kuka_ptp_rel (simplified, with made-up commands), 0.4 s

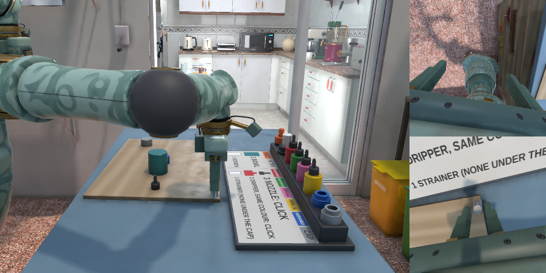R joints 94 105 -90 114 -122 100 49, 322 -535 49, 1 0 -100, -95 -32 -1, 26. L joints 128 35 -94 108 153 -115 111, 440 130 231, 0 0 -100, 0 -100 0, 110. Torso joints 265. Base. Camera -382 -745 384, 91 30 -30, 32 -95 1

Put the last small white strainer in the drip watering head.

R: PTP_REL {A1 -0.04, A2 -0.04, A3 -0.06, A4 -0.01, A5 0.04, A6 -0.06, A7 0.09}
R: GRIP(13.6)
